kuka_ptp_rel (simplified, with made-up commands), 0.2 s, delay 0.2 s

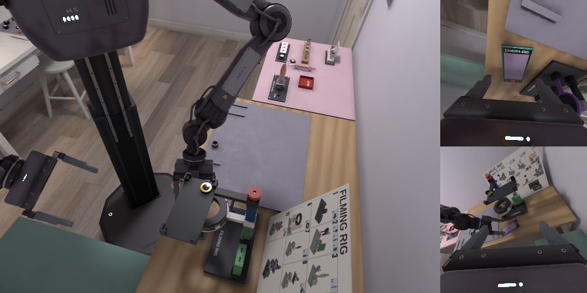R joints 96 88 -148 129 6 6 -102, 381 -165 291, 50 71 -50, 60 -70 -39, 110. L joints 47 46 -110 101 -3 -38 79, 385 100 69, 42 -26 -87, 52 85 0, 95. Torso joints 936. Base. Camera 807 -78 833, -56 35 -75, 50 86 3

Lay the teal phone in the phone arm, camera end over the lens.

R: PTP_REL {A1 0.01, A2 -0.03, A3 0.02, A4 -0.05, A5 -0.01, A6 0.04, A7 0.06}
L: PTP_REL {A1 -0.80, A2 -1.91, A3 0.35, A4 -3.17, A5 0.21, A6 1.18, A7 0.00}
